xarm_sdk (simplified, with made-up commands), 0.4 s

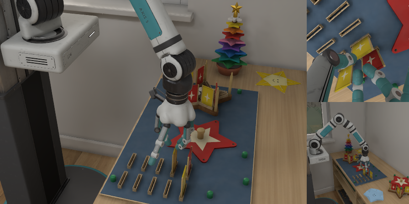R 542 -194 884, 0 0 -100, 100 -1 0, 16, tips 0 -16 146, 112 -36 129, 9 13 147, -10 13 147, -112 -37 130. Base. Camera 691 -1012 1561, -21 81 -54, 97 25 0
arm.set_servo_cartesian([542.5, -194.1, 884.0, -179.8, 0.0, 89.3])
arm.set_gripper_position(88)
arm.move_thumb(0.0, -16.3, 146.4)
arm.move_index(112.4, -36.3, 129.4)
arm.move_middle(9.3, 13.0, 146.5)
arm.move_ring(-9.5, 13.1, 146.6)
arm.move_little(-112.4, -36.7, 129.6)
base.move(0.0, 0.0, 0.0)

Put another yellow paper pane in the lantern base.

arm.set_servo_cartesian([543.6, -193.2, 864.2, -179.8, 0.0, 89.3])
arm.set_gripper_position(89)
arm.move_thumb(0.0, -16.3, 146.2)
arm.move_index(112.1, -36.6, 129.7)
arm.move_middle(9.3, 13.4, 146.6)
arm.move_ring(-9.5, 13.3, 146.6)
arm.move_little(-112.3, -36.8, 129.6)
